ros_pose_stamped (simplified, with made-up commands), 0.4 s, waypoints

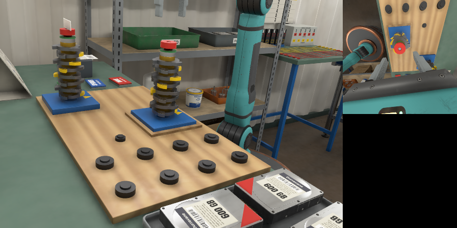R 522 288 1188, 0 -1 -100, 94 35 0, 70. Camera 833 1107 1255, -35 -86 -38, -93 35 8
pose: {position: {x: 0.5222, y: 0.2878, z: 1.1879}, orientation: {x: 0.570, y: 0.822, z: -0.003, w: 0.001}}
gripper: {position: 0.0697}

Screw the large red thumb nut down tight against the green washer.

finished: true
